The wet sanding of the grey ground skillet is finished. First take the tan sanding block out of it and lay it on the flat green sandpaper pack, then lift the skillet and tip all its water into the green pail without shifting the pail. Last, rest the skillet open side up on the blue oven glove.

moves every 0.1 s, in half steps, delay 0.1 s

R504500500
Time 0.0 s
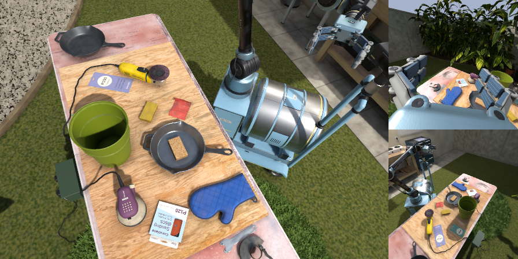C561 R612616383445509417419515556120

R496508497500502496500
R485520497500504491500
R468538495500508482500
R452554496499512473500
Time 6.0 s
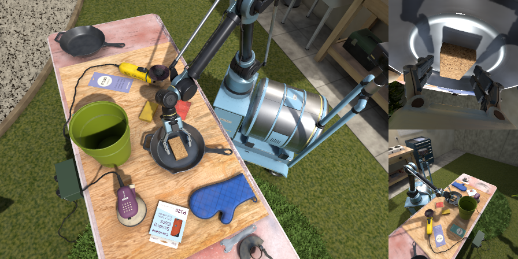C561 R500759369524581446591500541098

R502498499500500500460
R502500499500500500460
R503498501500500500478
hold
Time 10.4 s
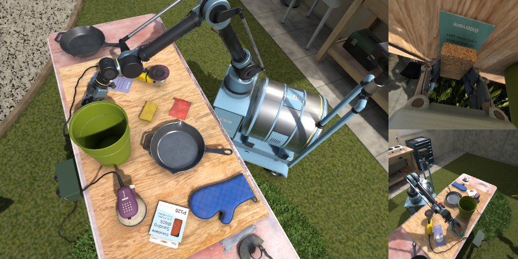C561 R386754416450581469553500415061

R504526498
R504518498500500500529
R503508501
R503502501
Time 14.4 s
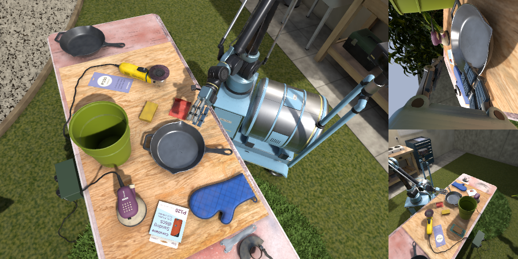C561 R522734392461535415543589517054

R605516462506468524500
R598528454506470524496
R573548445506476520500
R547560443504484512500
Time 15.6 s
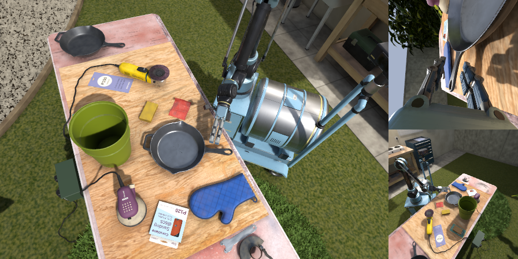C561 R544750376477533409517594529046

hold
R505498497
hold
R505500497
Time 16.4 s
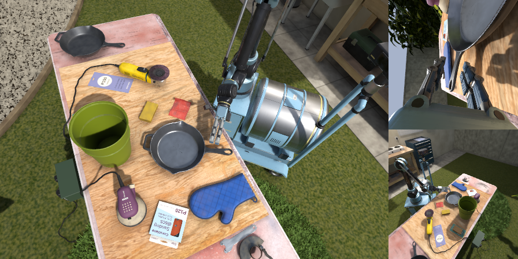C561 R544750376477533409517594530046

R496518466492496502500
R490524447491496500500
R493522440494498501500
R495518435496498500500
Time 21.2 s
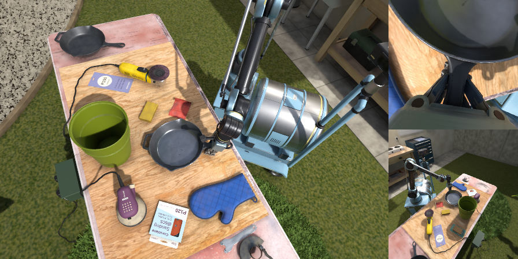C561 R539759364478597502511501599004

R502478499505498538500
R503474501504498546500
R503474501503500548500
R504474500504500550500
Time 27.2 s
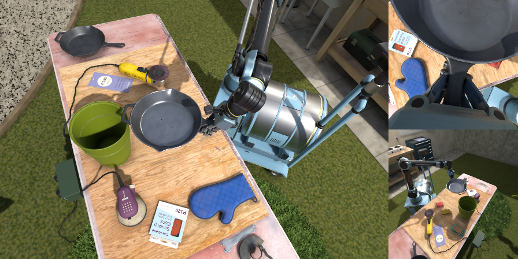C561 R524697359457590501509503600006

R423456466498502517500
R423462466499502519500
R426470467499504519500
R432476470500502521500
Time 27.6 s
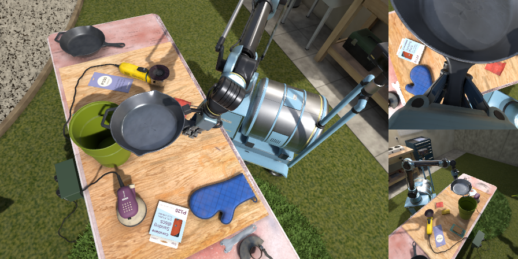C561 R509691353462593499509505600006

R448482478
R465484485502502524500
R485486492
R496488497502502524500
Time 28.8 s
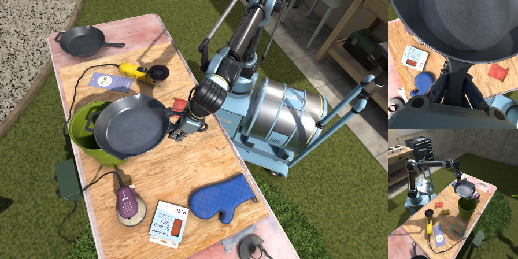C561 R498690348464593498510506599006

hold
hold
hold
hold
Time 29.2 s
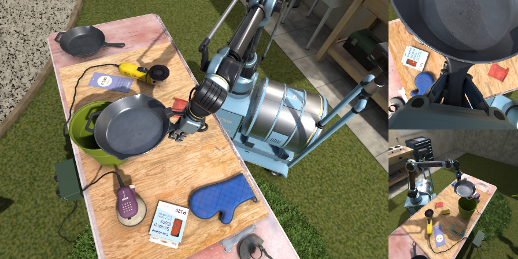C561 R498690348464593498510506599006

hold
hold
hold
hold
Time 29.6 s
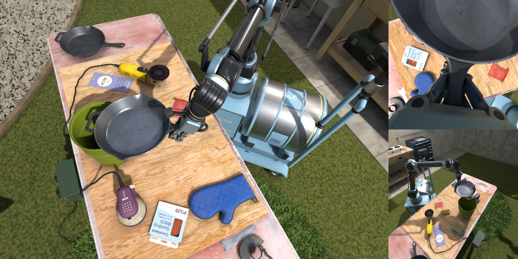C561 R498690348464593498510506599006

hold
hold
hold
hold
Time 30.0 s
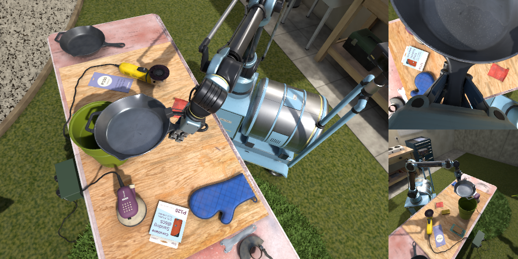C561 R498690348464593498510506599006

hold
hold
hold
hold
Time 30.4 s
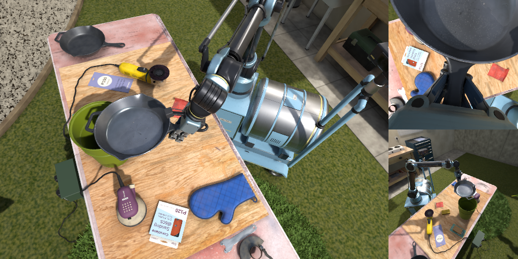C561 R498690348464593498510506599006

hold
hold
hold
hold
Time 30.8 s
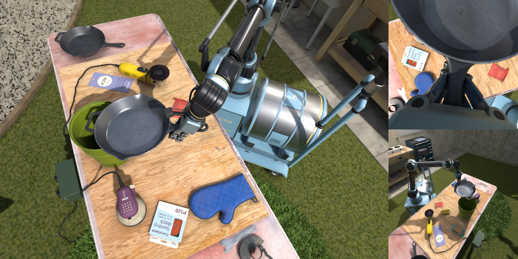C561 R498690348464593498510506599006

hold
hold
hold
hold
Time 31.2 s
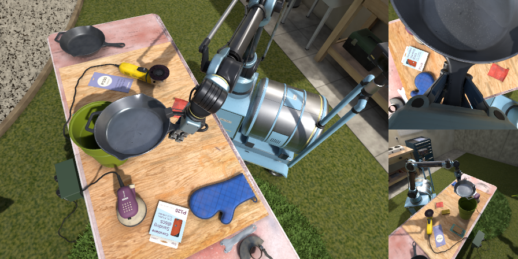C561 R498690348464593498510506599006

hold
hold
hold
hold
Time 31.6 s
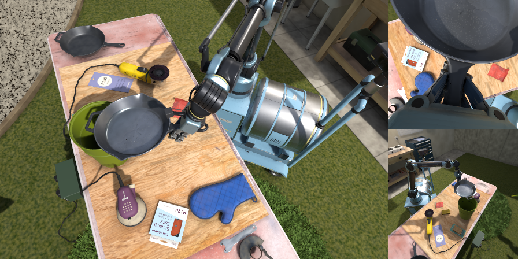C561 R498690348464593498510506599006

hold
hold
hold
hold
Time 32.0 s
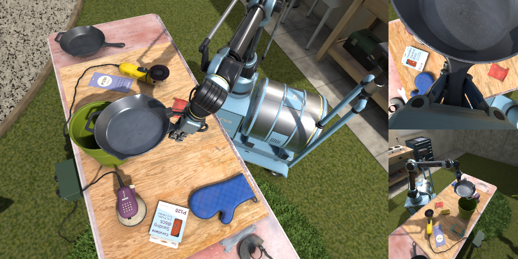C561 R498690348464593498510506599006

hold
hold
hold
hold
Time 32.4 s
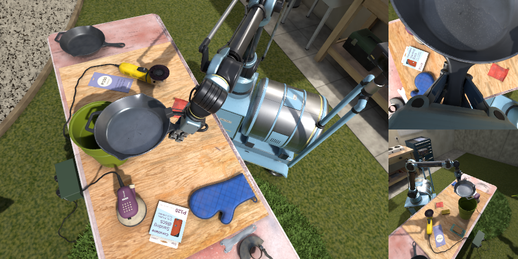C561 R498690348464593498510506599006

hold
hold
hold
hold
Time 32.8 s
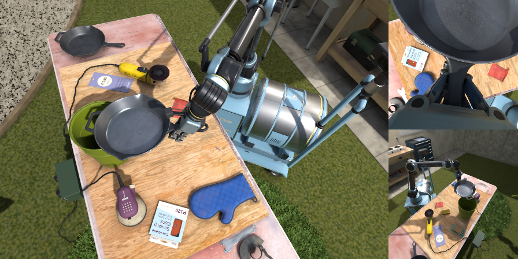C561 R498690348464593498510506599006

hold
hold
hold
hold
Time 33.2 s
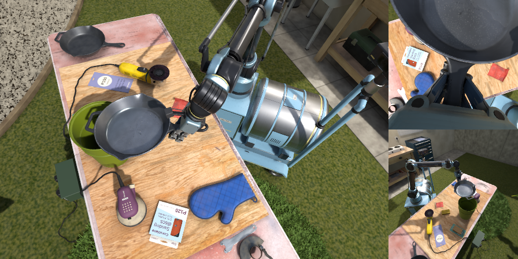C561 R498690348464593498510506599006

hold
hold
hold
hold
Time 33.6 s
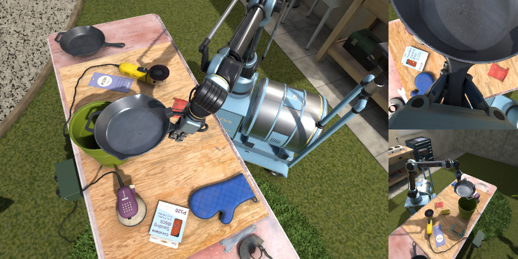C561 R498690348464593498510506599006

hold
hold
hold
hold
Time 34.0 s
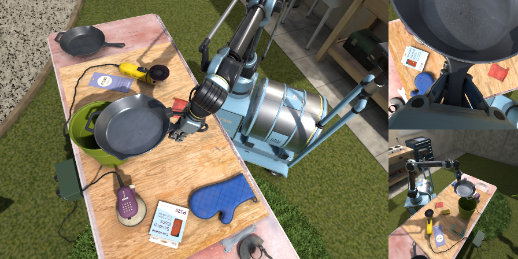C561 R498690348464593498510506599006

hold
hold
hold
hold
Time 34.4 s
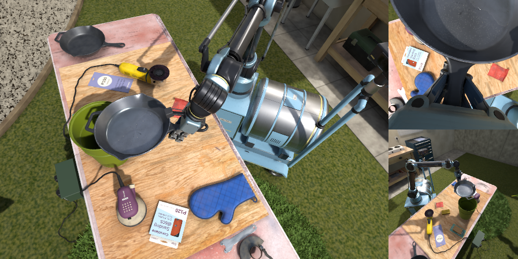C561 R498690348464593498510506599006

hold
hold
hold
hold
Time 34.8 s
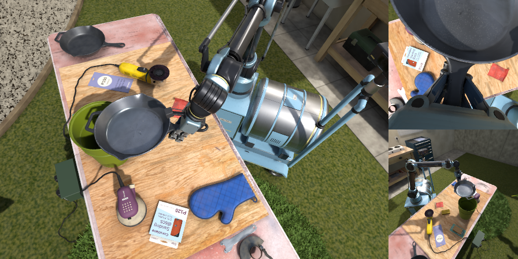C561 R498690348464593498510506599006

hold
hold
hold
hold
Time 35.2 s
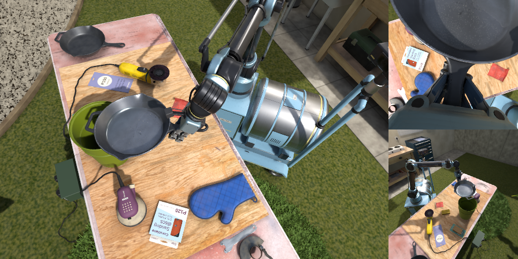C561 R498690348464593498510506599006

hold
hold
hold
hold
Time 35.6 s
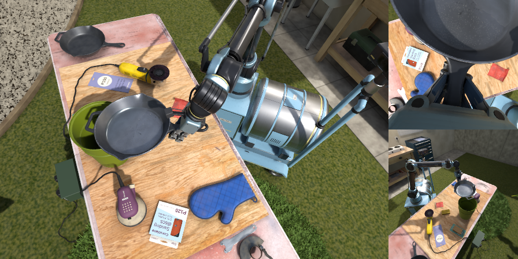C561 R498690348464593498510506599006

hold
hold
hold
hold
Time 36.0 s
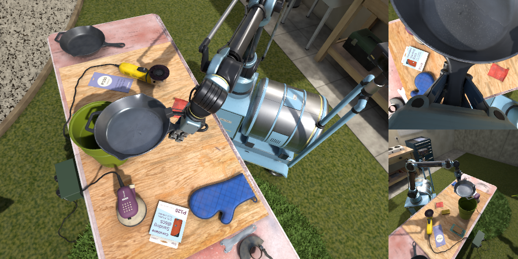C561 R498690348464593498510506599006

hold
hold
hold
hold
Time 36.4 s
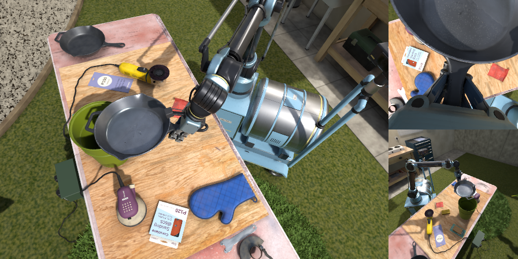C561 R498690348464593498510506599006

R503474501500500518500
R503460501498500513500
R501444502494500506500
R499434503492502506500
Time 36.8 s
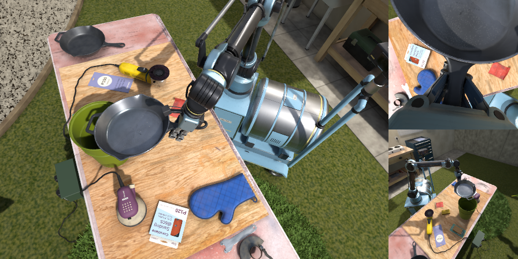C561 R498686348471595495509508599006

R496432505491502505500
R496434505493502504500
R493438508493502504500
R490440507494502506500
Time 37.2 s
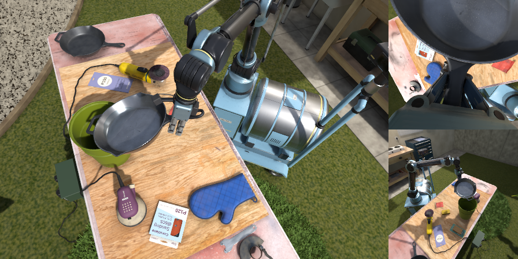C561 R497676348487598487511515598006

R487442509495502507500
R488444507494502506500
R487444509493502504500
R483446511493502504500
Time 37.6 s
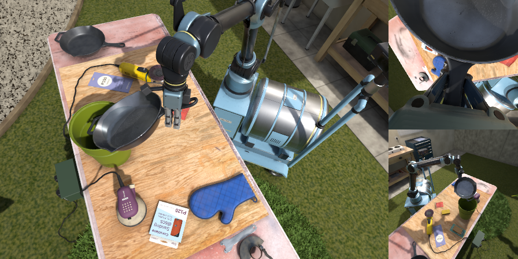C561 R495667350500598480513520597006

R480448513494504506500
R480450513491500505500
R477450512491500505500
R477452512493502504500
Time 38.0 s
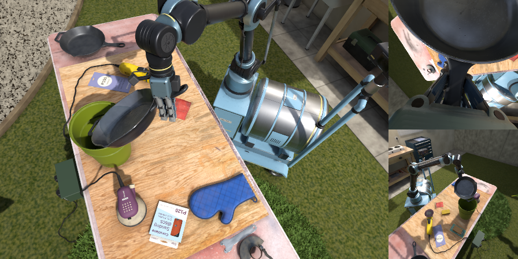C561 R491659352514595473516525595006

R476452515494504501500
R474454514494502501500
R470456516491500500500
R468458517489500501500
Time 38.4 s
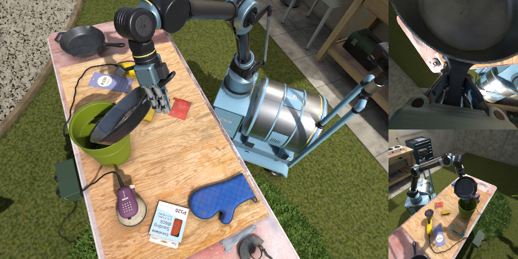C561 R485652354526591468521527594006

R469456519490500498500
R465458519492502498500
R465458519491502496500
R463460520488500495500
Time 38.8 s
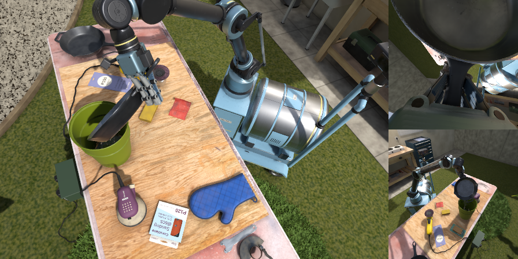C561 R479646358539584462525530592006

R468466517489500501500
R477472512491500505500
R490480507
hold
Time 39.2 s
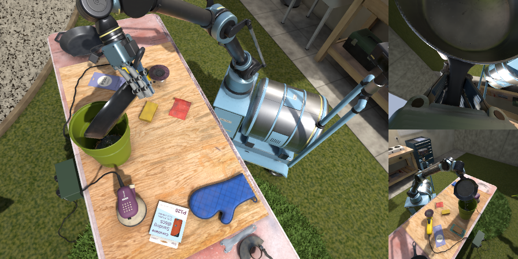C561 R473642360546577456528534590006

hold
hold
hold
hold
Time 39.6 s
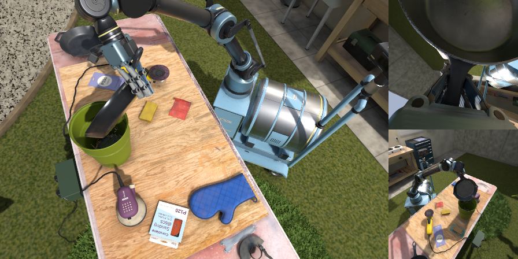C561 R473642360547577456528534590006

hold
hold
hold
R502486504500500513500
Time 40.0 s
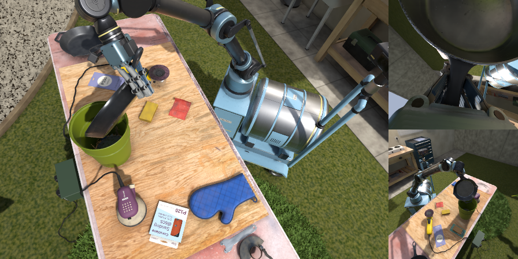C561 R473642360547577456528534590006

hold
hold
hold
hold
